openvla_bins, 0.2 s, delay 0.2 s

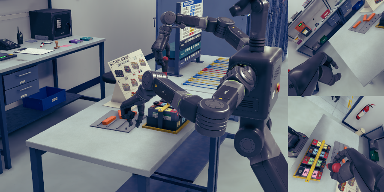R 109 -182 2089, 20 83 52, -63 52 -59, 30, tips 15 24 125, 24 68 125, 7 70 126, -10 40 65, -21 39 59. L -39 107 1564, 0 95 31, 81 18 -55, 6, tips 16 -32 124, 16 -62 126, 6 -43 74, -10 -40 66, -22 -39 59. Base. Camera 792, 0 -95 -31

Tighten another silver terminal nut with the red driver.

127 128 129 128 206 155 34 128 129 128 128 125 128 128 125 128 128 128 126 128 128 127 128 128 128 128 128 128 16 128 128 128 128 128 128 128 128 128 128 128 128 128 128 128 128 128 128
